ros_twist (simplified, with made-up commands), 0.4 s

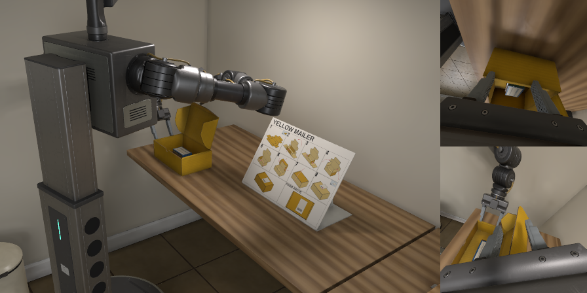R 539 15 313, 23 86 -45, 86 3 51, 44. L 508 184 92, -14 -51 -85, 97 -26 0, 70. Base. Camera -841 -1187 887, 72 56 -41, 62 -79 3

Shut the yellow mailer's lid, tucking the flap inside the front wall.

right_twist: {linear: {x: 0.138, y: -0.005, z: -0.026}, angular: {x: -0.47, y: 1.09, z: -0.58}}
right_gripper: {position: 0.044}
left_twist: {linear: {x: 0.000, y: 0.000, z: 0.000}, angular: {x: 0.00, y: 0.00, z: 0.00}}
left_gripper: {position: 0.070}
cmd_vel: {linear: {x: 0.000, y: 0.000}, angular: {z: 0.000}}
